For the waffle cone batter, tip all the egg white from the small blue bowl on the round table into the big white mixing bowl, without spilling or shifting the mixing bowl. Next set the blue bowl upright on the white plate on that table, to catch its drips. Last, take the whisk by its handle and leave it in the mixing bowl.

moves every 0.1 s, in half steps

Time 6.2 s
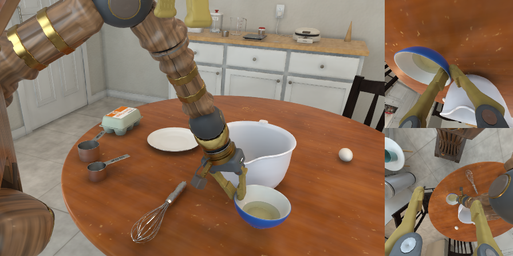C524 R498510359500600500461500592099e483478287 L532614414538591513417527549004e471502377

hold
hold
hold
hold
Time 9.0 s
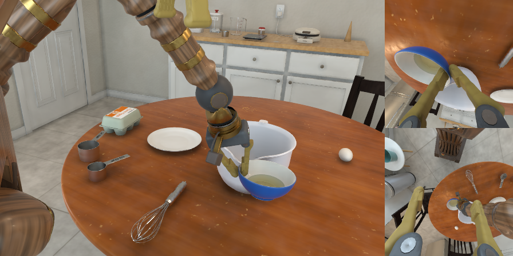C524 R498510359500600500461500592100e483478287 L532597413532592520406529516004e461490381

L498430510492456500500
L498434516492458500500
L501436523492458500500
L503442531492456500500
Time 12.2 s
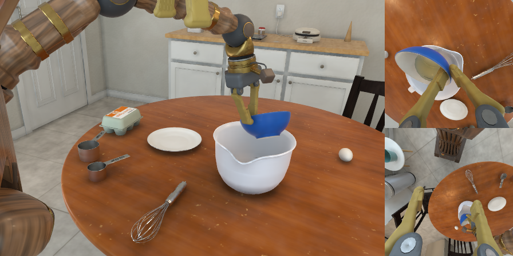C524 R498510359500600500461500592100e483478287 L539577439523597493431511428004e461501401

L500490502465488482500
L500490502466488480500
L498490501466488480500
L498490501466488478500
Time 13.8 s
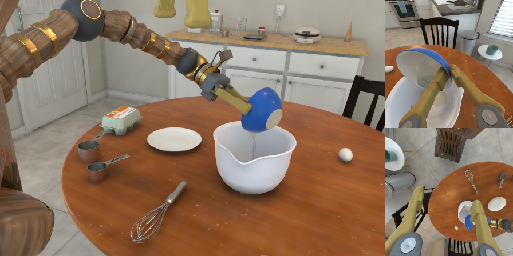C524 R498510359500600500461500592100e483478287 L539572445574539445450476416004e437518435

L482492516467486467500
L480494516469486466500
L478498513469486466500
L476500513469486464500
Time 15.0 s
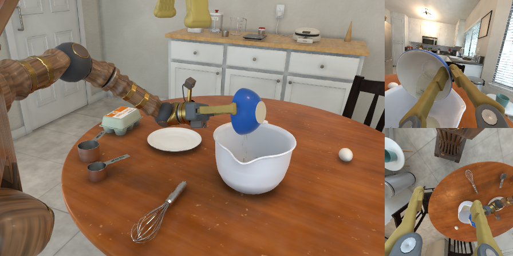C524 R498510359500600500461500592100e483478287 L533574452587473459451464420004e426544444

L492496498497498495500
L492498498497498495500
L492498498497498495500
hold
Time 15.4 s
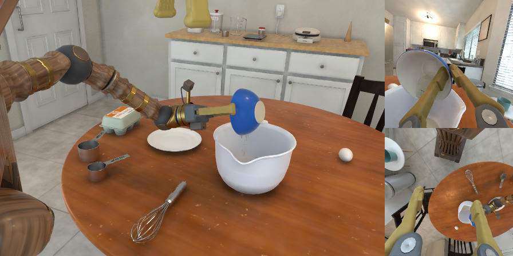C524 R498510359500600500461500592100e483478287 L532574452587470460451464421004e426545444

L495496497499500496500
L495496497499500496500
L495498497499498496500
L494498499
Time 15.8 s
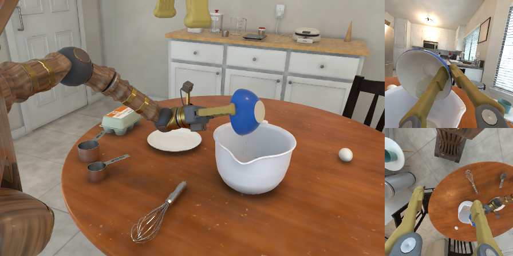C524 R498510359500600500461500592100e483478287 L532574452586468461450464421004e426546444

L494498499499498498500
L494496499
hold
L495496497500500498500
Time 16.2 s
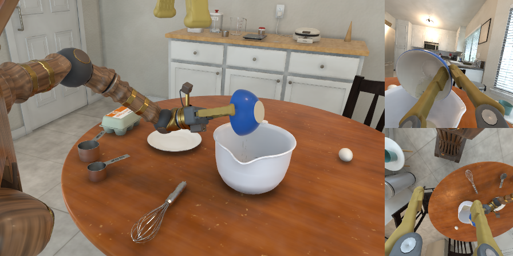C524 R498510359500600500461500592100e483478287 L532574452586467462451464421004e426546444

hold
hold
hold
hold
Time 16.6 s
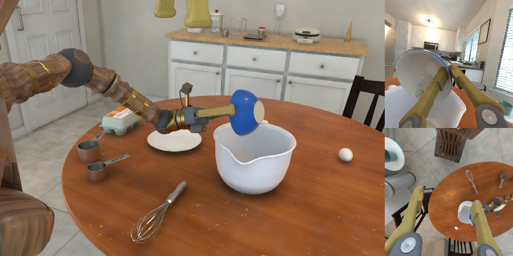C524 R498510359500600500461500592100e483478287 L532574452586466462450464421004e426547444

hold
hold
hold
hold
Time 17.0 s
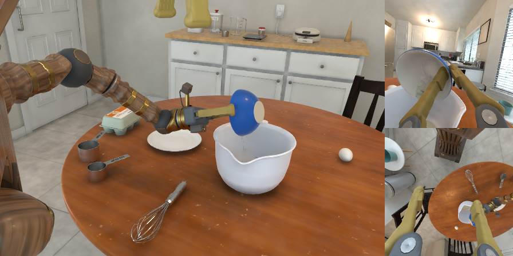C524 R498510359500600500461500592100e483478287 L532574452586466461450464421004e426547444

hold
L494494499
hold
hold
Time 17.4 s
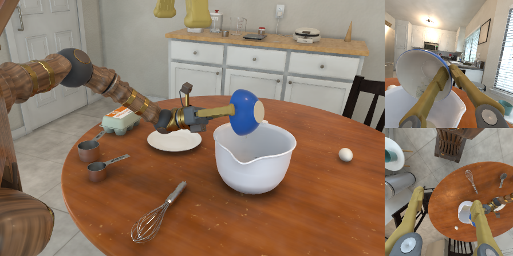C524 R498510359500600500461500592100e483478287 L531574452586466461450464421004e426547444

L495496497
hold
hold
hold
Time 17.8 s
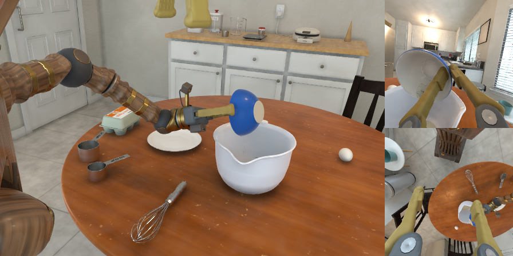C524 R498510359500600500461500592100e483478287 L531574452586466461450464421004e426547444

hold
hold
L495494497500498498500
L496484499496496493500
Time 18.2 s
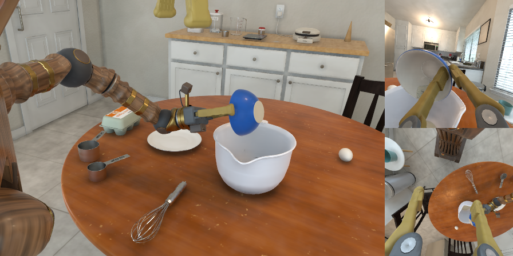C524 R498510359500600500461500592100e483478287 L531574452586466462450464421004e426547444

L496472499491494486500
L498460500487490478500
L499452498482486471500
L499446498481484469500
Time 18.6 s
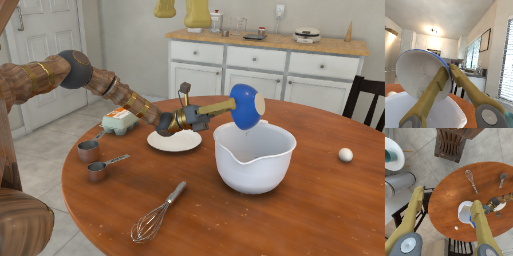C524 R498510359500600500461500592100e483478287 L532569452583455469451464421004e426548444

L499446498481484467500
L497452497485486470500
L497462495487490476500
L497476495491494486500
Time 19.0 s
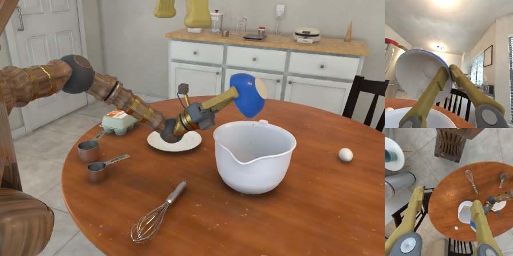C524 R498510359500600500461500592100e483478287 L532561452576438481451464420004e427551444

hold
hold
hold
hold
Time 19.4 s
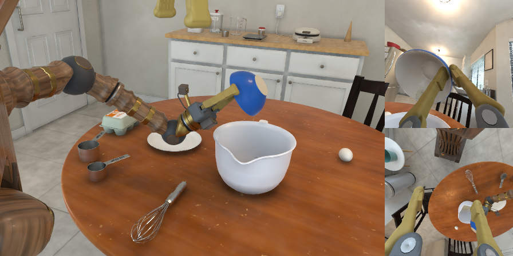C524 R498510359500600500461500592100e483478287 L532560452575435484451464421004e428551443

hold
hold
hold
hold
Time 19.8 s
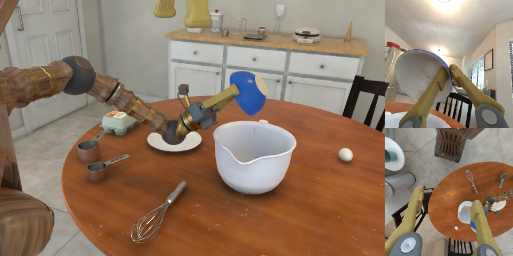C524 R498510359500600500461500592100e483478287 L532560452575436484451464421004e428551443

hold
hold
hold
hold
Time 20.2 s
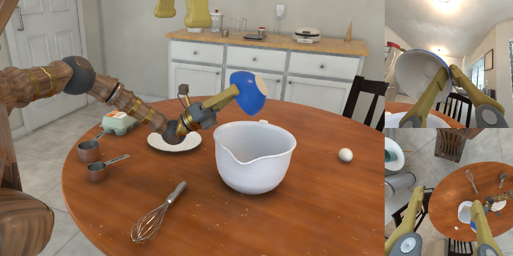C524 R498510359500600500461500592100e483478287 L532560452575436484451464421004e428551443

hold
hold
hold
hold
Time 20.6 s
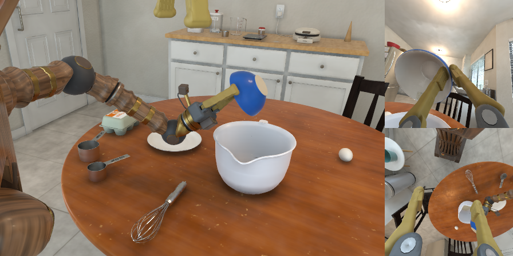C524 R498510359500600500461500592100e483478287 L532560452575436484451464421004e428551443

hold
hold
hold
hold
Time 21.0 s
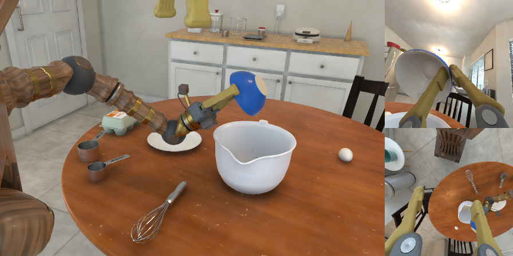C524 R498510359500600500461500592100e483478287 L532560452575436484451464421004e428551443

hold
hold
hold
hold
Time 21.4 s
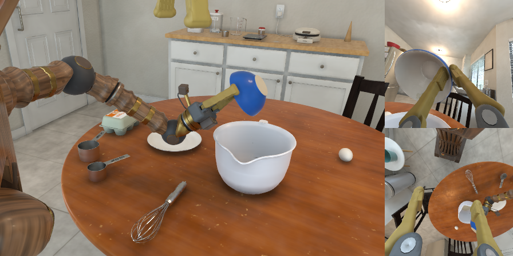C524 R498510359500600500461500592100e483478287 L532560452575436484451464421004e428551443

hold
hold
hold
L499492494507502506500
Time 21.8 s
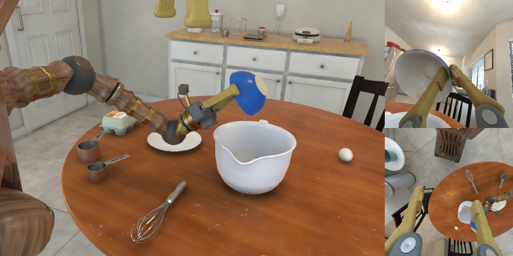C524 R498510359500600500461500592100e483478287 L532560452575436484451464421004e428551443

L504490491512506511500
L509486488520508521500
L511486486524510528500
L514488485528512531500
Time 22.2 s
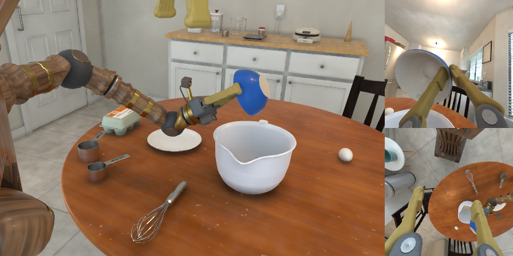C524 R498510359500600500461500592100e483478287 L534559450580446475451465420004e426546444

L514490485529512534500
L514492483531512532500
L513494480533512533500
L511496480533512533500
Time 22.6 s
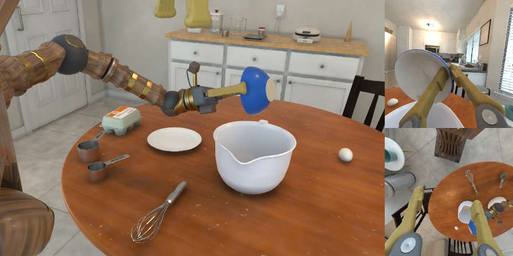C524 R498510359500600500461500592100e483478287 L537558448586468461451470418004e424538444

L509498480533512533500
L507500481534512531500
L507500481534512529500
L504502484536512529500
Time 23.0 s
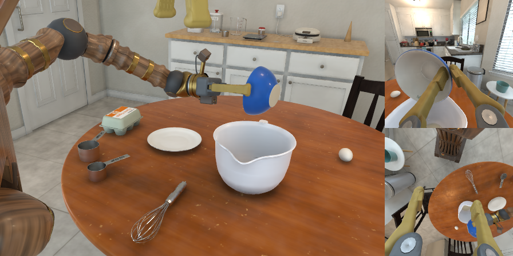C524 R498510359500600500461500592100e483478287 L540559445586494450450476417004e426529442

L499504487536512529500
L488506499536512529500
L474508514535510527500
L456512537535504527500
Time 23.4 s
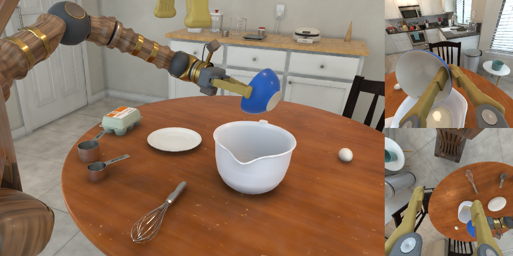C524 R498510359500600500461500592100e483478287 L539560445581520445447485416004e429520439

L439516558535500527500
L427524575535496527500
L421532584536496529500
L420542586536496529500
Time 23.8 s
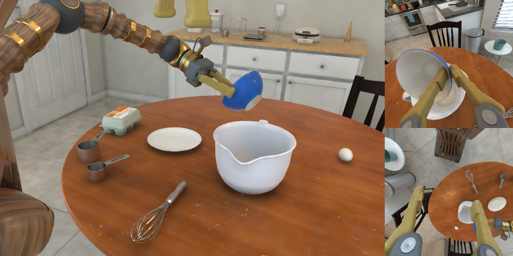C524 R498510359500600500461500592100e483478287 L530564454577540451449492414004e426514438

L421546582536496529500
L424548579538496530500
L427550575538496530500
L430552572538496530500
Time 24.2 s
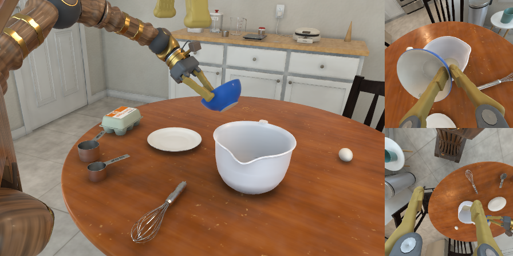C524 R498510359500600500461500592100e483478287 L516573470568565465452503412004e425511437

L430554570538494530500
L430558570538494530500
L430560570538496532500
L430562572538496532500
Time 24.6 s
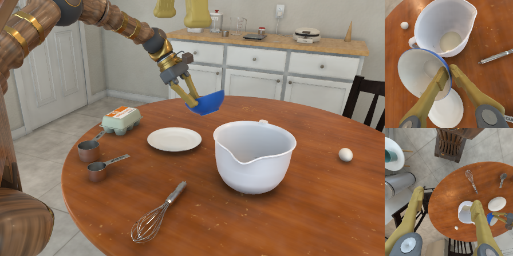C524 R498510359500600500461500592100e483478287 L507582481557580480453512412004e427510435

L432564572538496530500
L429572574538496530500
L427580573536496529500
L429588574533496526500
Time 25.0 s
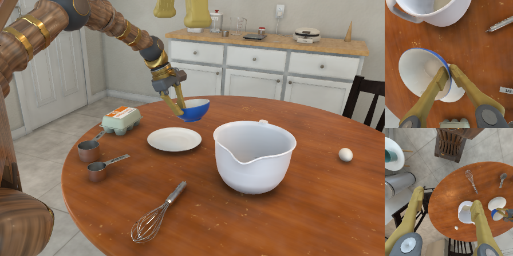C524 R498510359500600500461500592100e483478287 L494596496539592502452522415004e431513435

L432590568528496521500
L442584556520496513500
L453572540511498507500
L470546522
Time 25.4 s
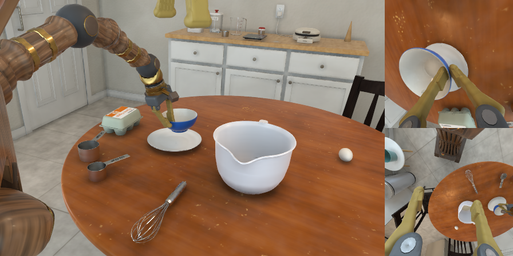C524 R498510359500600500461500592100e483478287 L485611507529595514450527418004e433523438

hold
L490502498
hold
hold
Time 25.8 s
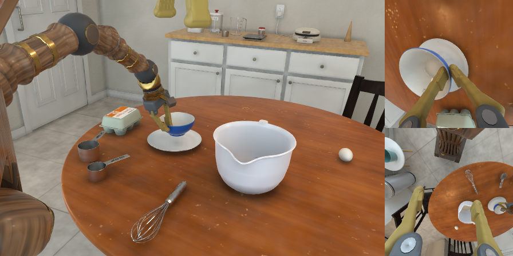C524 R498510359500600500461500592100e483478287 L483615508529595514450528418004e433526439

hold
hold
hold
L497494495
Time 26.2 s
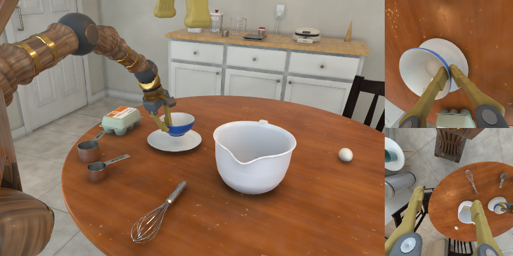C524 R498510359500600500461500592100e483478287 L483615508529595514450527418004e433526439

hold
hold
hold
hold
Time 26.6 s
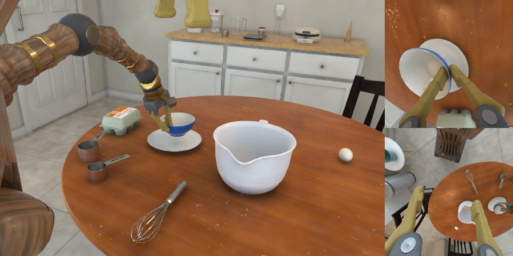C524 R498510359500600500461500592100e483478287 L484615508529595514450527418004e433526439

hold
hold
hold
hold
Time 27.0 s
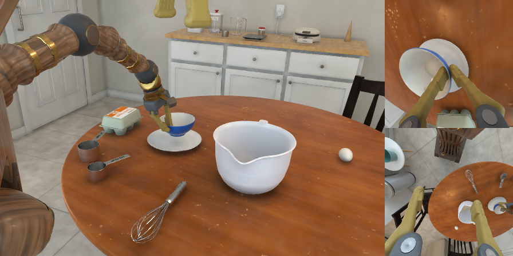C524 R498510359500600500461500592100e483478287 L484615508529595514450527418004e433526439

L493496496
L489504502
L484514508502500500500
L481526512
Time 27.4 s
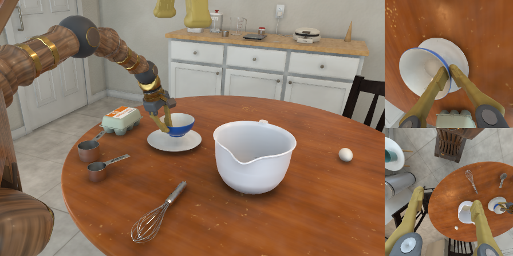C524 R498510359500600500461500592100e483478287 L483616509529595514450527418004e433528440

L481532512503498503500
L486530505
L490526500
L493518494
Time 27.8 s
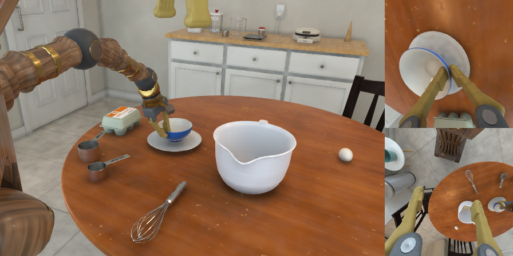C524 R498510359500600500461500592100e483478287 L481623512527595515450527417004e434535441

L493510494
L494504492
hold
hold
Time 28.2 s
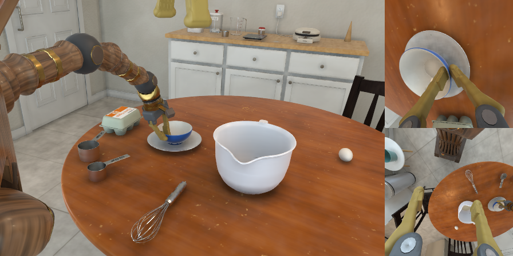C524 R498510359500600500461500592100e483478287 L481625512527595515450527418004e434537441

hold
L491496494
L491500494
hold
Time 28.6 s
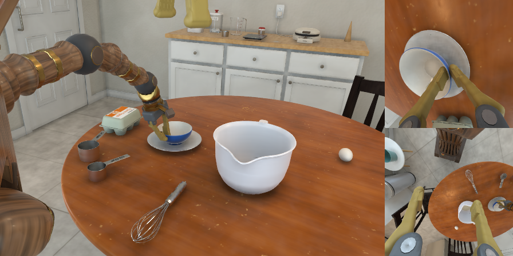C524 R498510359500600500461500592100e483478287 L481625512527595515450527418004e434538441

hold
hold
hold
hold
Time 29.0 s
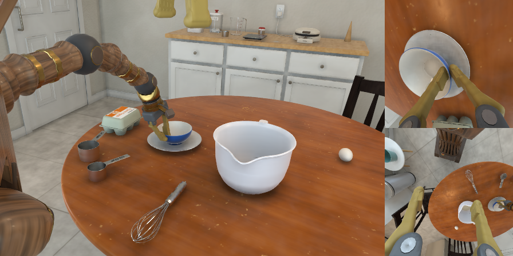C524 R498510359500600500461500592100e483478287 L481625512527595515450528418004e434538441

hold
hold
L494496492
hold
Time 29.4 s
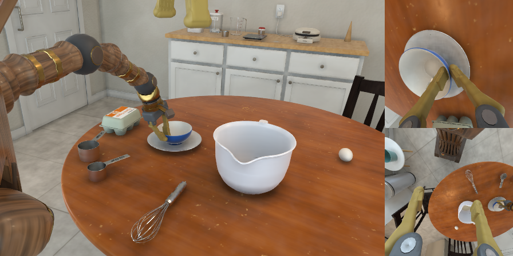C524 R498510359500600500461500592100e483478287 L481625512527595515450528418004e434538441

L494494492502500499500
hold
hold
hold
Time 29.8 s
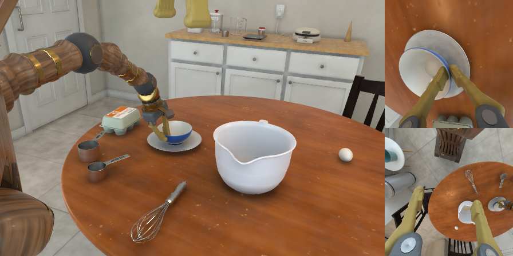C524 R498510359500600500461500592100e483478287 L481625512528595516450528418004e434537441

hold
hold
hold
hold
